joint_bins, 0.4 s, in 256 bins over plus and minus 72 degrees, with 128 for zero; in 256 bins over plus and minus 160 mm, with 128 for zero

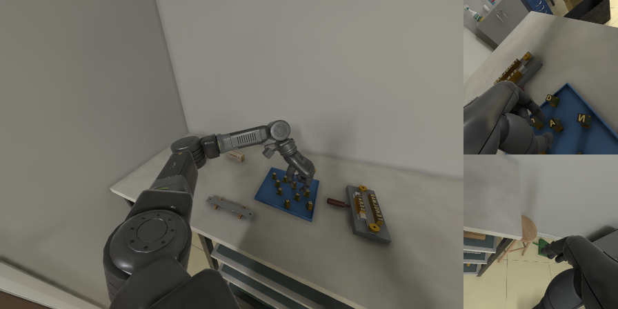R joints 5 80 46 130 -90 102 -147, 320 -388 241, 0 0 -100, 100 0 0, 96, tips 15 -12 123, 21 106 124, 4 106 125, -13 107 122, -28 104 102. L joints 75 63 -66 93 108 -71 -47, 484 282 66, 0 0 -100, -31 95 0, 9, tips 15 -30 124, 15 -64 125, 7 -43 74, -10 -40 66, -21 -39 59. Torso joints 247. Base. Head 56 32. Camera 84 73 503, 43 70 -57, 82 -57 -7

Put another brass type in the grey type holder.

128 128 128 128 128 128 128 255 128 128 128 128 128 128 128 128 128 128 128 128 128 128 128 128 125 128 126 128 127 126 24 128 128 128 128 128 128 128 128 128 128 128 128 128 128 128 128 128 128 128 128 128
